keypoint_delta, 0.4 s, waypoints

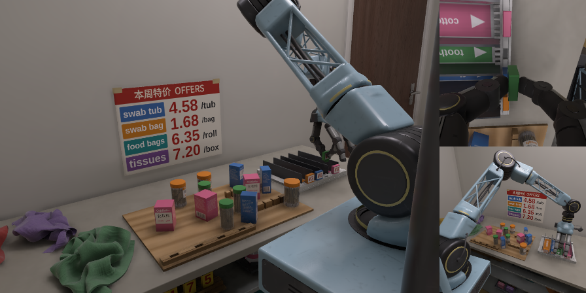R 387 373 1164, 5 99 -10, 54 -11 -83, 5, tips 0 -15 174, 30 95 176, 0 13 177, -30 94 176. Camera 499, -1 28 96, 100 4 0

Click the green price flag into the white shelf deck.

R507515505502500499497501507t500528484i500500500m500456471r500500500
